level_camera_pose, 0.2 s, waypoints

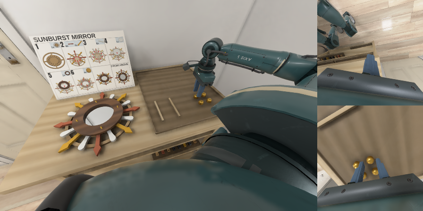R 201 343 433, -1 100 0, -14 0 99, 34. L -416 276 -23, 2 100 0, -99 2 13, 0. Base. Head -37 46. Camera 1190, 0 72 70, 100 0 0
R550586358499600500486500599034 L396569244502600500401502513000 B500500500 E500500

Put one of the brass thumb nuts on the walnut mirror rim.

R550589358499600500486500599033 L396569244502600500401502514000
